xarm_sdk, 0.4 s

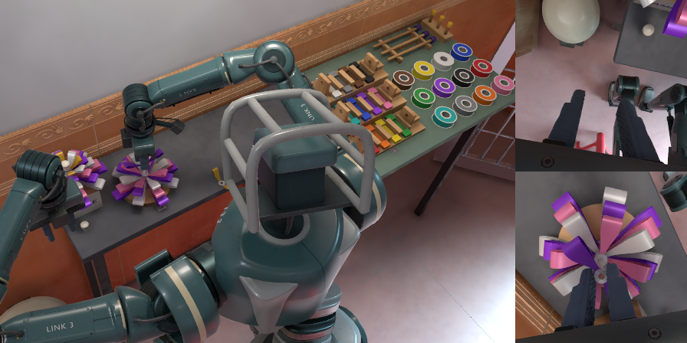R 449 50 883, 0 0 -100, -93 37 0, 14. L 340 305 949, 1 0 -100, -6 -100 0, 35. Base. Camera -297 422 1943, 42 -44 -79, -61 -78 11
right.set_servo_cartesian([448.5, 50.1, 883.0, 179.9, -0.2, -111.9])
right.set_gripper_position(105)
left.set_servo_cartesian([340.2, 305.0, 948.9, 179.9, -0.4, -3.2])
left.set_gripper_position(268)
base.move(0.0, 0.0, 0.0)

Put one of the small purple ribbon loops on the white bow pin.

right.set_servo_cartesian([449.2, 49.5, 869.2, 179.9, -0.2, -111.9])
right.set_gripper_position(103)
left.set_servo_cartesian([340.1, 304.9, 948.9, 179.9, -0.4, -3.2])
base.move(-0.1, 0.0, 0.0)
